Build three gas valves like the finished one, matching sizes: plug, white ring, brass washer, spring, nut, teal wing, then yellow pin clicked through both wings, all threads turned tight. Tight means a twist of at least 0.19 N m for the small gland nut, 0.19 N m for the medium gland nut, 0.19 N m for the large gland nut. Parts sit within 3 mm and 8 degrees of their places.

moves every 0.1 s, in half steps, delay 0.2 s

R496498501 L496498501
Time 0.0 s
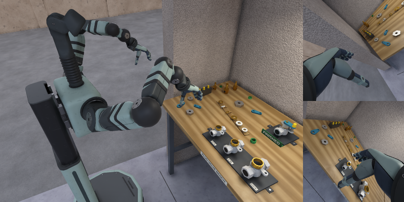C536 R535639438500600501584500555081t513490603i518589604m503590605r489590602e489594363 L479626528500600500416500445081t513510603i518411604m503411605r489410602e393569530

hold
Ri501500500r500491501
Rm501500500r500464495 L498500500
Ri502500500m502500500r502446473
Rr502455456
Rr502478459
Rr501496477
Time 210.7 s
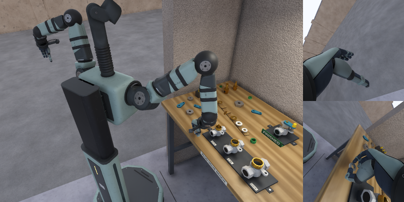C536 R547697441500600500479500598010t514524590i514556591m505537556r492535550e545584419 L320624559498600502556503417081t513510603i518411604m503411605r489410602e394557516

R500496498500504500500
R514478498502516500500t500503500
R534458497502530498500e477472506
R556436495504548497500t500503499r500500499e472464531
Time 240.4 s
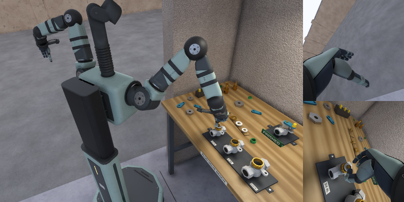C536 R575680440500600500561500579010t514523590i515554591m505537563r492534556e537574431 L320624559498600502556503417081t513510603i518411604m503411605r489410602e394557516

Rt500500499i500498499
Rt500502499i501496499m500500498r500500498
Rt500501500i500500501m499500500r500501500
R500502500t500501500i500499500r500500499
R502510500502498500500t500500501i499502501m500500501r500500501
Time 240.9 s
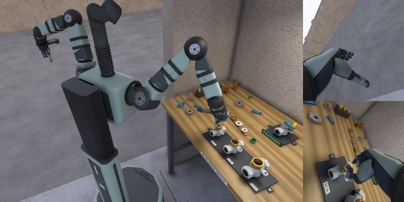C536 R575680440500600500561500579007t514525590i515551591m505537562r492534555e537574431 L320624559498600502556503417081t513510603i518411604m503411605r489410602e394557516

R502514502
R504516501
R502514500i500501500
R500512500
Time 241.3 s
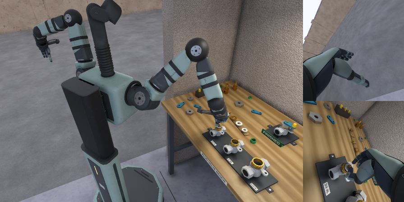C536 R576682440500600501560499580007t514525591i515553592m505537562r492534555e539576430 L320624559498600502556503417081t513510603i518411604m503411605r489410602e394557516

R498510500
R498510498
R498508498
hold
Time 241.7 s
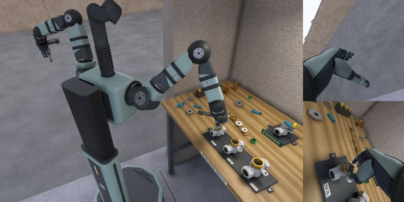C536 R576685440500600501560499580007t514525591i515553592m505537562r492534555e541578429 L320624559498600502556503417081t513510603i518411604m503411605r489410602e394557516

R498498498t500496500i499504500
R498488498500500502500t500491500i499509500
R500480498
R500474498t500496500i500504500
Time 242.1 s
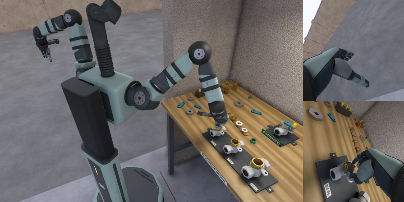C536 R576685440500600500560500580010t514524590i514555592m505537562r492534555e540577429 L320624559498600502556503417081t513510603i518411604m503411605r489410602e394557516

R498480498
R498488498i500499500
hold
hold
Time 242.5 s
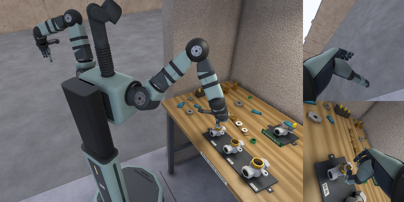C536 R576681440500600501560500580018t514518590i514561592m505537562r492534555e538575430 L320624559498600502556503417081t513510603i518411604m503411605r489410602e394557516

hold
hold
hold
R496508499t500503500i500497500
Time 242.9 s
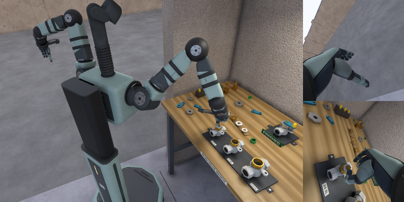C536 R576681440500600501560500580018t514518590i514561592m505537562r492534555e538575430 L320624559498600502556503417081t513510603i518411604m503411605r489410602e394557516

R496516499t500505500i500495500
R498516498498500498500
R500510498i500495500
R498506500t500502500i500496500
R498504500
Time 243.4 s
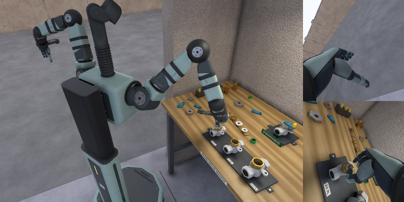C536 R576684440500600500560500580012t514522590i514556592m505537562r492534555e540576430 L320624559498600502556503417081t513510603i518411604m503411605r489410602e394557516

R500506498t500502500i500498500
R500508498t500503500
R499506496t500500499i500498499
R499504496t501503498i501495498m500500498r500500498
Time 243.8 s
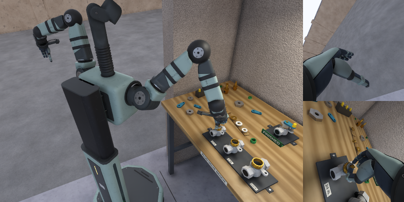C536 R576685440501600500560500580008t514524590i515553592m505537562r492534555e541577430 L320624559498600502556503417081t513510603i518411604m503411605r489410602e394557516

R499502494t501504498i501493497m500500497
Ri501494498r500500497
R502500500t500504499m500500497
R500500502t500498502i499505503m500500502r500500502
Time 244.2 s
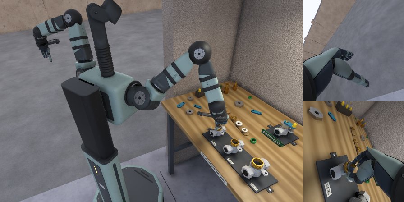C536 R576686440500600500560500580002t515528589i516548589m505537560r492534554e541578429 L320624559498600502556503417081t513510603i518411604m503411605r489410602e394557516

R496498503i499507503
R494498503t499496503i498508503m500499503
R496500501i499506502m500500502
Ri499505502
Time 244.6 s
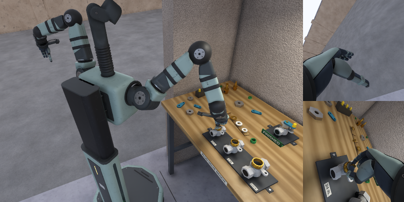C536 R576686441501600500560500580004t515528590i515552591m505536561r492534555e541578430 L320624559498600502556503417081t513510603i518411604m503411605r489410602e394557516

R497502496t500498501
Rt500498501i500499500
R500498498i501497499
Ri501496499
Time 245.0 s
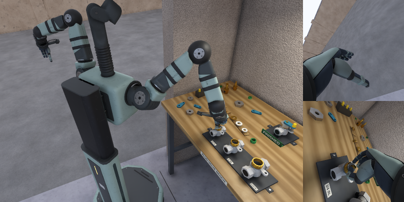C536 R576686440500600500560500580007t514527590i514556593m505536562r492534555e541578430 L320624559498600502556503417081t513510603i518411604m503411605r489410602e394557516

hold
Rt501499501
R498500498i500499499
R498498498t501500500
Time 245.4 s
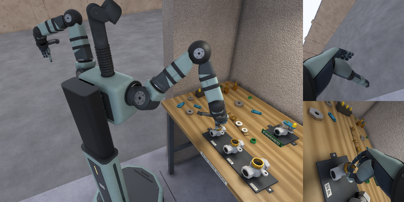C536 R576686441500600500560500580007t514525591i515553592m505536562r492534555e541578430 L320624559498600502556503417081t513510603i518411604m503411605r489410602e394557516

R497496496t501501500i500499499
R503494493
R511496490t500501499
R517498491
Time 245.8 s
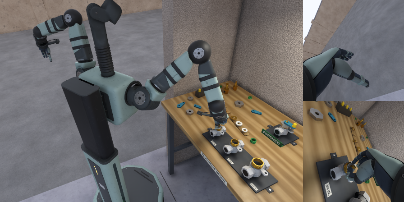C536 R576685440500600500560500580007t515525591i515553592m505536562r492534555e540577430 L320624559498600502556503417081t513510603i518411604m503411605r489410602e394557516

R522498499
R516500501
R508502501
R500504498
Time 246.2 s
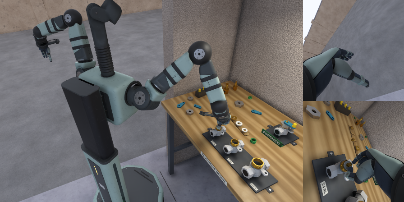C536 R580685440500600500560500580006t515526590i515552591m505536562r492534555e541578429 L320624558498600502556503417081t513510603i518411604m503411605r489410602e394557516

R498502498502500500500
R496502499
R498502500
R496504503
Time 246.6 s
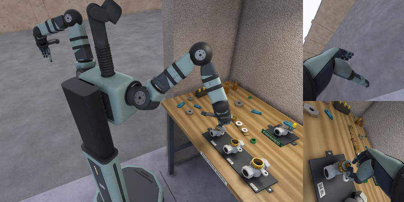C536 R580686440500600500560500580005t515527590i515552591m505536562r492534555e542579428 L320624558498600502556503417081t513510603i518411604m503411605r489410602e394557516

Rt500500501
R496502501
R498502500t500500501
hold
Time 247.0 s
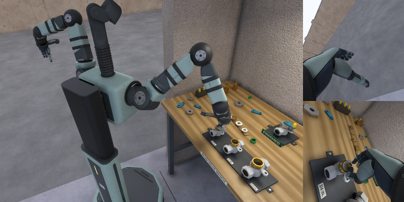C536 R580686440500600500560500580005t514527590i515552591m505536562r492534555e542579429 L320624559498600502556503417081t513510603i518411604m503411605r489410602e394557516

Rt500500501
R498494498
R499486496t501498501i500502500
R501476496t500494501i499505500
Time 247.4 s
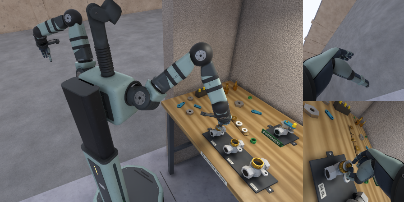C536 R580686440500600500560500580005t514527590i515552591m505536562r492534555e542579429 L320624559498600502556503417081t513510603i518411604m503411605r489410602e394557516

R501472496t500491500i499508500
R499478496t499493500
hold
hold
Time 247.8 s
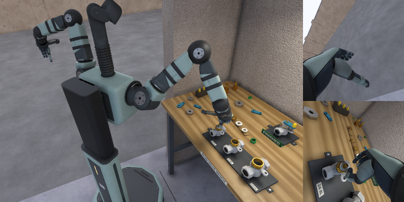C536 R580682440500600500560500580014t514520591i514558591m505536563r492534555e539576429 L320624558498600502556503417081t513510603i518411604m503411605r489410602e394557516

hold
hold
hold
R498494498
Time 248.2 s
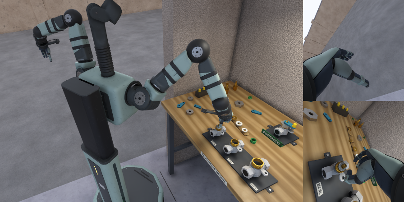C536 R580681439500600500560500580018t514518591i514561591m505536563r492534555e539576429 L320624559498600502556503417081t513510603i518411604m503411605r489410602e394557516

R498488498
hold
hold
hold
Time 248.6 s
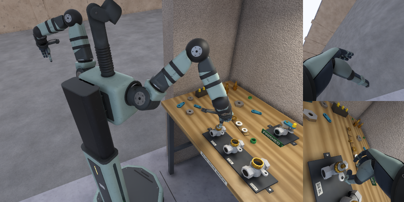C536 R580680439500600500560500580018t514518591i514561591m505536563r492534555e538575429 L320624559498600502556503417081t513510603i518411604m503411605r489410602e394557516

hold
Rt500498503i500503505m500500504
Rt501491510i501512512m499504519
Rt501480513i501522513m498520535
Rt501476509i503524507m499546537
Rt499480503i505514502m499545524
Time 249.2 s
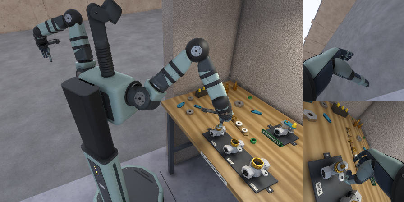C536 R580680439500600500560500580034t514510600i514573603m505539581r492534555e538575429 L320624559498600502556503417081t513510603i518411604m503411605r489410602e394557516

R500498500i505507499m502536508
Rt498495499
hold
Rm501503500
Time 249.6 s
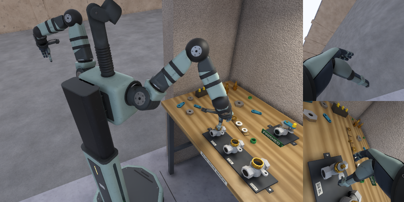C536 R581680439500600500560500580081t514491603i519588605m504585605r492534555e538575430 L320624559498600502556503417081t513510603i518411604m503411605r489410602e394557516

hold
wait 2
R490496500t500508501i500498500m500496500
R480494499t500512501i500494500m500493500
R476492500t500514501i500491500m500490500
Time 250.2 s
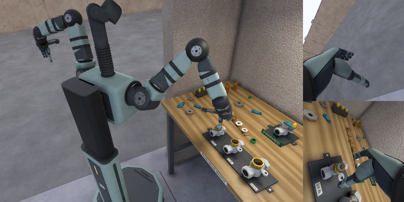C536 R580680440500600500560500580081t512491603i520586605m506589605r492534555e538575430 L320624559498600502556503417081t513510603i518411604m503411605r489410602e394557516

R476490502t500513500i500492499m500489500
Rt500512500i500492499m500489500
R494498499t500512500i500491500m500489500
R500506498t500512500i501490500m500489500
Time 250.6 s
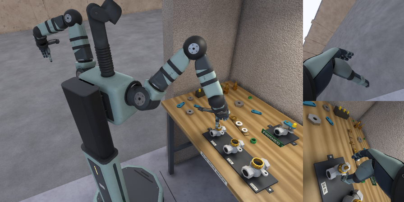C536 R576678440500600500560500580053t512509604i519574605m505575605r492534555e536573430 L320624559498600502556503417081t513510603i518411604m503411605r489410602e394557516

R500512498t500512500i501489500m500488500
R500514498t500510500i500489500m500488500
R498512498t500509500i500489500m500488500
R498506498t500502500i500489500m500489500
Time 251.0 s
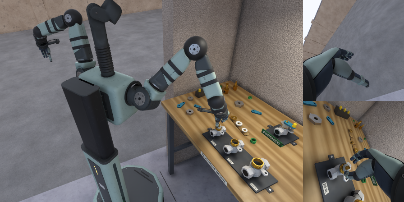C536 R576680440500600500560500580029t512521604i520563605m505563605r492534555e537574430 L320624559498600502556503417081t513510603i518411604m503411605r489410602e394557516

Rt500502500i500495500m500495500
Rt500502500i500495500m500496500
hold
Rm500497499
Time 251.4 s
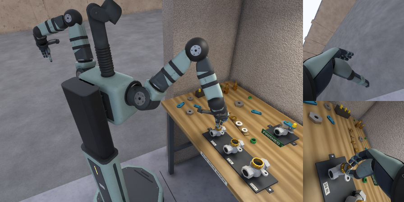C536 R576681440500600500560500580016t512525604i520554605m505553605r492534555e538574430 L320624559498600502556503417081t513510603i518411604m503411605r489410602e394557516

Rt501506498i499496498m500496498r500500498
Rt500502500i500499500m500499500r500500501
R498500498498500500500t500503499i500498499m500499500r500500499
R498500500t500497501i500502501m500501501r500500501
Rt500499501
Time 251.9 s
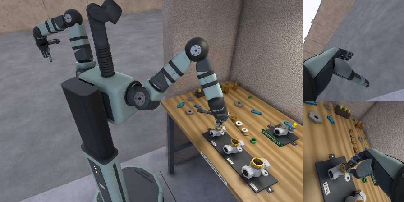C536 R576681440500600500560500580009t513529604i520550605m505550604r492534555e538574430 L320624559498600502556503417081t513510603i518411604m503411605r489410602e394557516

R500500500
R500502498
R498504498
R500502498
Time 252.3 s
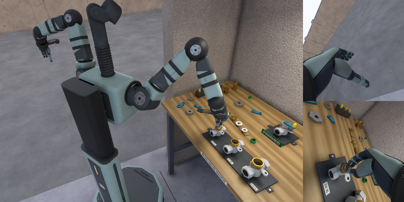C536 R576682440500600499560501580011t513528605i520551605m505551605r492534555e538575430 L320624559498600502556503417081t513510603i518411604m503411605r489410602e394557516

R499502496
R500502498
R500502500
R498500502i500499500
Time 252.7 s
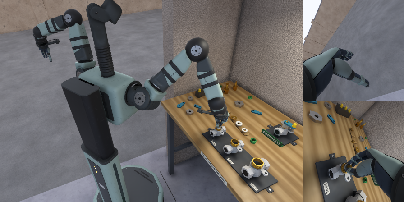C536 R576682440500600499560500580011t513528605i520551605m505551605r492534555e538575430 L320624559498600502556503417081t513510603i518411604m503411605r489410602e394557516

R496500501
R494502499
R495502495i501500500
R497502494m500501501
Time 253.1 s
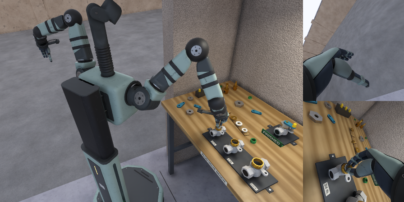C536 R576682440500600499560500580010t513528605i520551605m505550605r492534555e538575431 L320624559498600502556503417081t513510603i518411604m503411605r489410602e394557516

R499502496
hold
R500504498
Rt500499499i499500500
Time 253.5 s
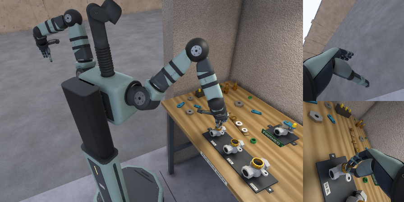C536 R576682440500600500560500580010t512528605i521551605m505551605r492534555e538575430 L320624559498600502556503417081t513510603i518411604m503411605r489410602e394557516

Rm500502500
R498496498
R498488498
R500480498t500499500
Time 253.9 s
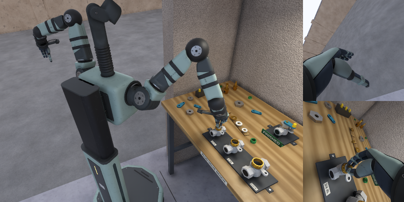C536 R576682440500600499560500580010t512528604i520551605m505551605r492534555e538575430 L320624559498600502556503417081t513510603i518411604m503411605r489410602e394557516

R498478498t501504499i500497499m500497499r500500499
R498486498t501508498i500495498m500495498r500500497
Rt501510497i499495498m500494498
Rt501507498
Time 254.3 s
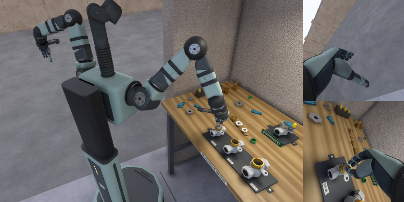C536 R576679440500600499560500580009t513529603i520550605m505551605r492534555e536573431 L320624559498600502556503417081t513510603i518411604m503411605r489410602e394557516

Rt499493502i500504501m500503501r500500502
Rt499492503i501505502m500504502r500500503
Rm500504502
R498498498
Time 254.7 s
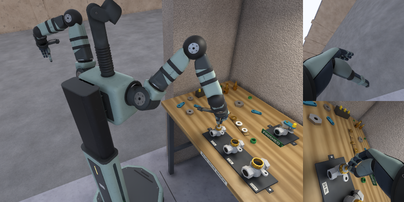C536 R576679440500600499560501580006t513530603i519549605m505549604r492534554e536573431 L320624559498600502556503417081t513510603i518411604m503411605r489410602e394557516

hold
R498498500
R500494510
R499492518502502502500
R498496525
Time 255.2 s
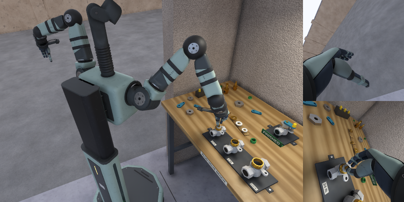C536 R576678441500600499560500580011t512528604i520551605m505551605r492534556e536572432 L320624558498600502556503417081t513510603i518411604m503411605r489410602e394557516

R498502525502500500500
R498510514
R499516504
R501512496
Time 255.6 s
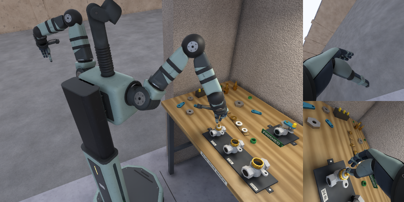C536 R576679446500600501561500580011t512528604i520551605m505551605r492534556e535573434 L320624559498600502556502417081t513510603i518411604m503411605r489410602e394557516

R503504493
R501500494
R501498494
hold
